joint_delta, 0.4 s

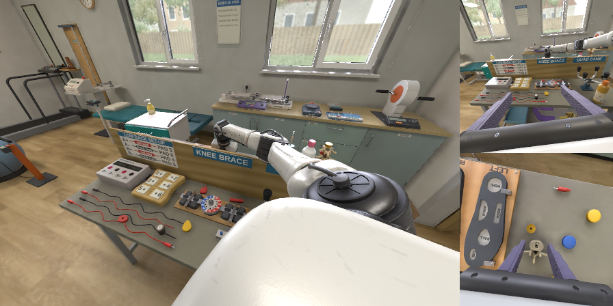R joints 58 55 -52 38 -118 77 57, 501 -651 43, 4 -16 -99, -97 -24 0, 58. L joints 19 28 0 133 -95 81 -19, 403 69 321, 30 -89 -35, -94 -34 6, 128. Torso joints 388. Base. Head -58 34. Camera 117 -75 596, 44 -70 -56, -85 -53 0

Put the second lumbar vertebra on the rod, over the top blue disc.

R491481498465500473488500 B500500500 E500500
